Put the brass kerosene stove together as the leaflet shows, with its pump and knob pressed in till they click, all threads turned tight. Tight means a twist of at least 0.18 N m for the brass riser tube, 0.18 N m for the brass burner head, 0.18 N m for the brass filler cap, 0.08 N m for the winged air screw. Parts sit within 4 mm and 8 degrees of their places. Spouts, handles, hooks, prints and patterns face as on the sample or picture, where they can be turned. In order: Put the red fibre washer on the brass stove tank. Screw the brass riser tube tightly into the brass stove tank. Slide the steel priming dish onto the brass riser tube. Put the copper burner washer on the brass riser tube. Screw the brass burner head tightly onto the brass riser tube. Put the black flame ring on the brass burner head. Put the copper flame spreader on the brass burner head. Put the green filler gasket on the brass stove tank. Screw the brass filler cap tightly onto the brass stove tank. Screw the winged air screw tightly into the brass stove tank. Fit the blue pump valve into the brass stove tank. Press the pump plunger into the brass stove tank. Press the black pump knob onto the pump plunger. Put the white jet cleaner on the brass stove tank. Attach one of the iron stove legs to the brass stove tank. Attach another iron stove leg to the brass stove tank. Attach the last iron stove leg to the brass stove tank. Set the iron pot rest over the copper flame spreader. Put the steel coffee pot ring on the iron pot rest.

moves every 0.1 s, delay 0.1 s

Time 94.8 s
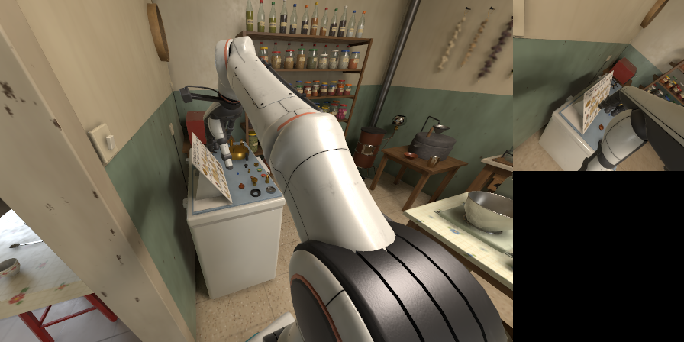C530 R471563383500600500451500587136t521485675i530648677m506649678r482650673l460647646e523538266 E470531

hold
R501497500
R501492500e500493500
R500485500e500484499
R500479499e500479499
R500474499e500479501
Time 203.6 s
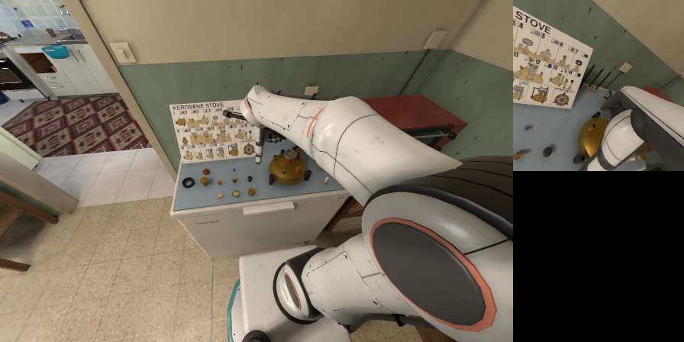C549 R512624386500600500539500592098t521485675i522646677m509562606r486557594l470556584e538531260 E492550

R498497499t501509501i500495501
R494495498t501514501i500489501
R491497497t500515501i500489500
R489502497t500513500i500492499
R485509497t499513500i499493499
R481514496t500513500i500489500
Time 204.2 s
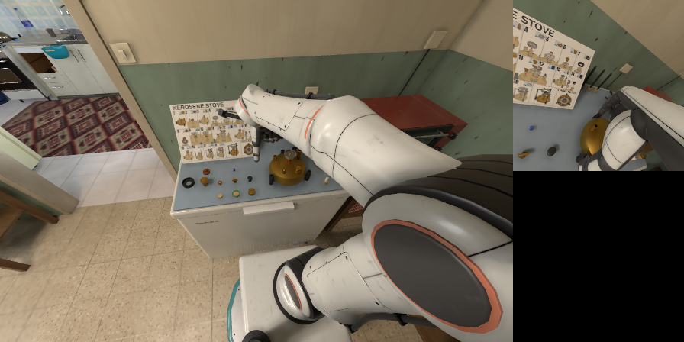C549 R508623385500600500539500592073t522503677i522632678m509562606r486557594l470556584e538531261 E492550

R478517495500499500500t500513500i500488500
R476518495t500511499i500488500
R475519495t500510495i500488495
R475519494t500509490i500488489
R476518494t501509484i502488482
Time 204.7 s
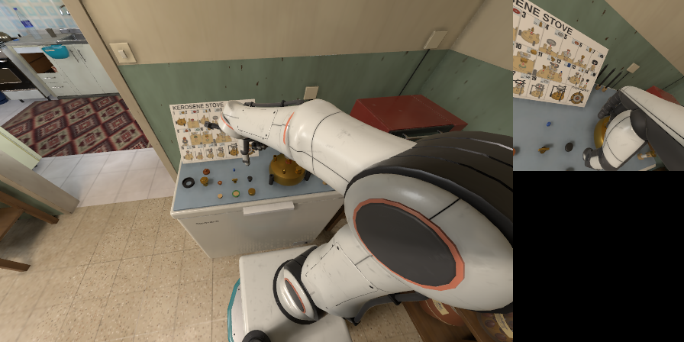C549 R495633383501600500538499593044t522522674i521612675m509562606r486557594l470556584e535531267 E492550

R476518494t500505489i502489483
R475519495t501504491i501497491
R475519495t501507493i500497496
R475519495t501502497i500501500
R475519494t500502500i500498500m500500498r500500498l500500499
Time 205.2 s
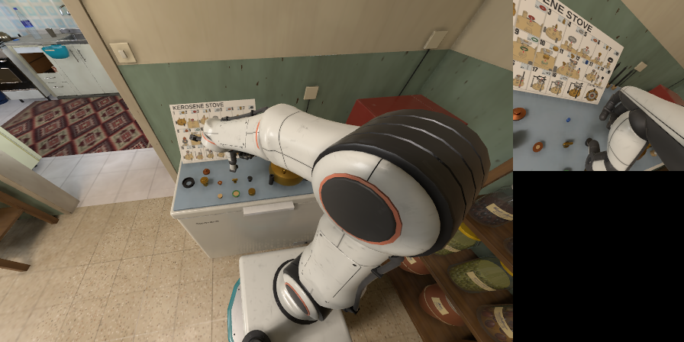C549 R481644380500600500538500593027t523533657i523600657m509562606r486557594l470556584e528532276 E492550

R476518494t500501499i500497500m499500500r499500500l500500501
R477518494
R477517495t501503497m500500501r500500501l500500501
R478516495t500499500i500497499l500500499
R480515495t500501499i500500499l501500500
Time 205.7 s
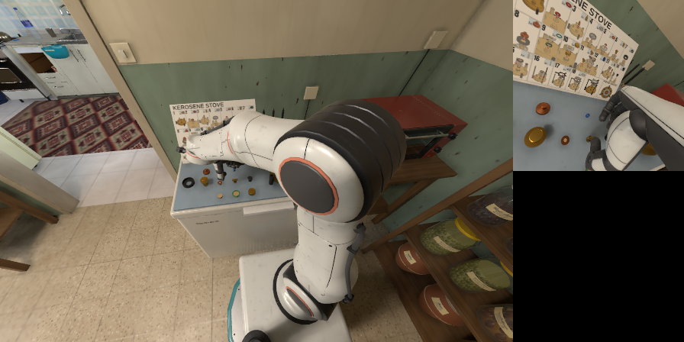C549 R467654378500600500538500593024t523535655i524598657m509562605r486557594l469556585e519534283 E492550

R483514496
R487513497i500501500
R491512498
R494511498
R496511498
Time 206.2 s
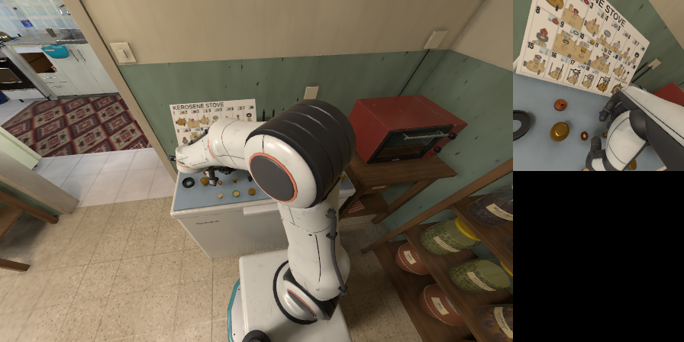C549 R459662376500600500538500593023t523536654i524598656m509562605r486557594l470556585e513537287 E492550

R499508499
R501506499
R501503500
R501502500
hold
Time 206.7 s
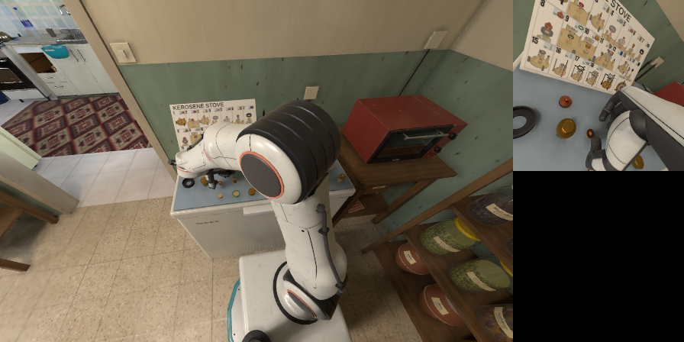C549 R458666376500600500538500593023t523536654i524598656m509562605r486557594l470556585e511537288 E492550

hold
hold
R501504499t501505500i500495500
R500510499
R500514499i501495500
R501514500i501495500
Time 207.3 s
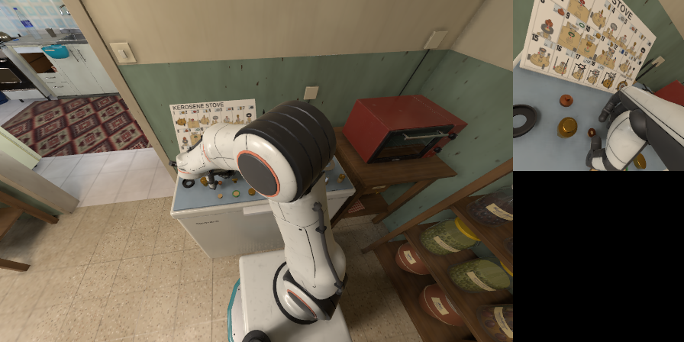C549 R458669376500600500538500593017t524540654i524594656m509562605r486557594l470556585e509539290 E492550

R502510500t500501500i500495500
R501506500t500501500i500495500
Rt500503500i500495500
R501500499t500503500i500495500
R501499499t500504500i500495500
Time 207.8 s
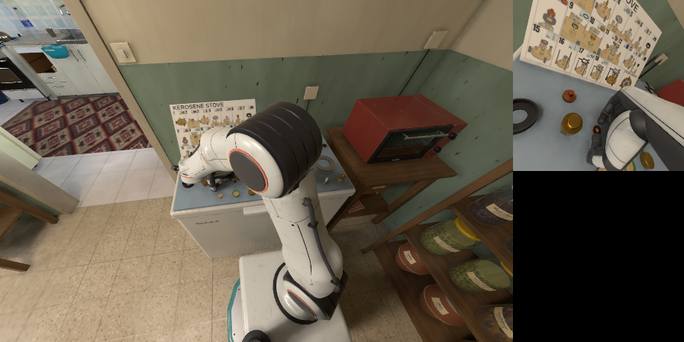C549 R458674376500600500538500593011t524543654i525587657m509562605r486557594l470556585e508540292 E492550

Rt500504500i501495500
Ri501495500
Rt500504501i501495500
Rt500499500i500499499
Rt500501499i500498498m500500499r500500499l500500499
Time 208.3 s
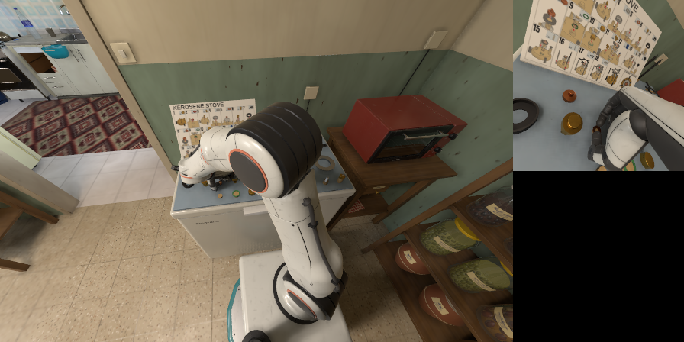C549 R458674376500600500538500593004t524547655i526581658m509562605r486557594l470556585e508540292 E492550

Rt501503498i500497498m500499495r500500496l500500496
Rl501500496
Rt501505498i501496499m500500495r500500496l501501496
Rm500500495r500500496l501501496
Rr500500496
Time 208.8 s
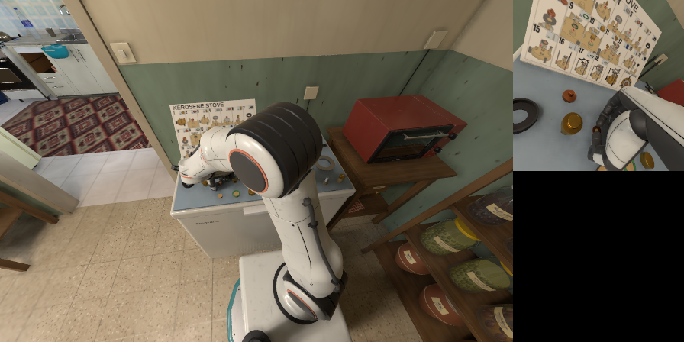C549 R458674376500600500538500593004t524546655i526581657m509562600r486557589l470556580e508540292 E492550

Rm500500496r500501496l500501497
R501498500m500500496r500501496l500501497
R503489500
R506480500m500501497r499501497l500501497
R519476503500499500500
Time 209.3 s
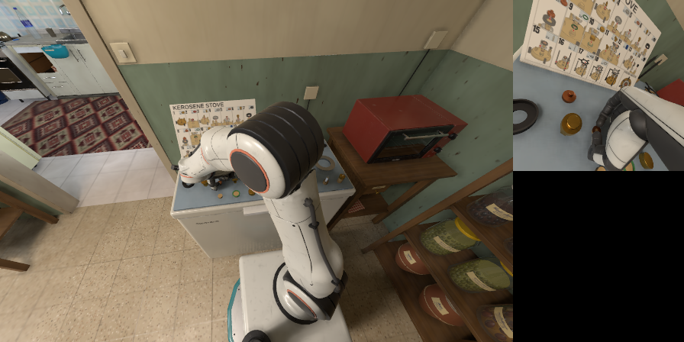C549 R459671376500600500538500593004t524546655i526581657m509562593r486557583l470558575e510538290 E492550

R533476506500498500500
R543476508500497500500m500501499r500502499
R547476510500497500500
R549477510500497500500
R550477510500497500500
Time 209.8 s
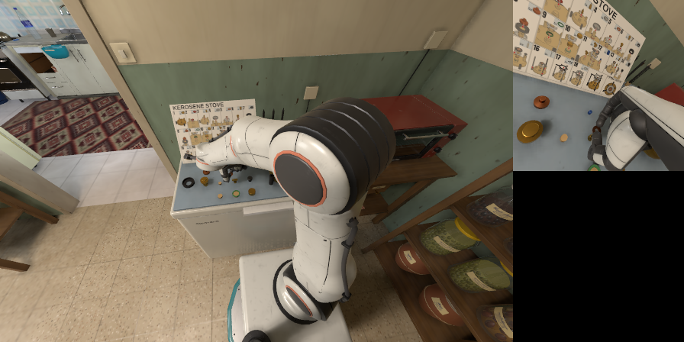C549 R478658380499600500533500594005t524546655i526581657m509564591r486559581l469559574e526532280 E492550

R549477510
R549477510501498499500
R549477510501497499500
R550478510500497499500
R549478510500498499500
